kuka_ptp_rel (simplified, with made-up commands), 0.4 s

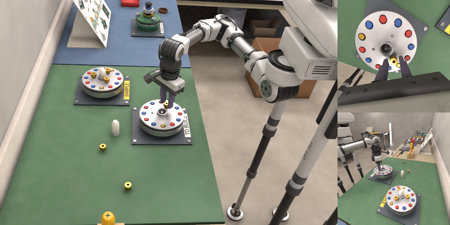R joints 71 96 -77 126 102 -97 16, 616 -54 953, 0 0 -100, 64 -77 0, 29. Torso joints 599. Base. Camera 743 895 1729, -11 -75 -65, -99 7 8

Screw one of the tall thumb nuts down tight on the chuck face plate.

PTP_REL {A1 -0.18, A2 -0.32, A3 0.06, A4 -0.20, A5 -0.11, A6 -0.29, A7 -47.09}
